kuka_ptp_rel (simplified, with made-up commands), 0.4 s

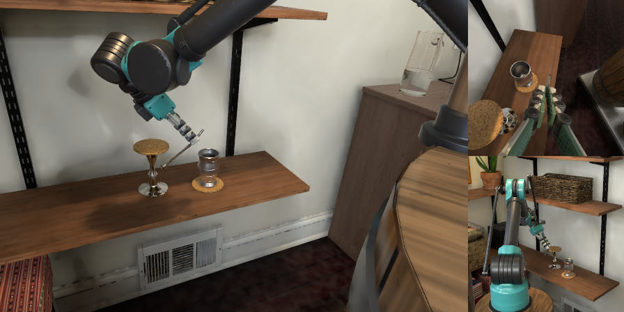R joints -101 53 128 -35 111 -53, 212 649 219, 60 -24 -76, -50 -86 -12, 4. Camera -383 178 549, 77 45 -45, 53 -85 7

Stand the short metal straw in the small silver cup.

PTP_REL {A1 2.12, A2 0.06, A3 2.34, A4 -13.43, A5 -0.16, A6 -17.32}
GRIP(0.0)
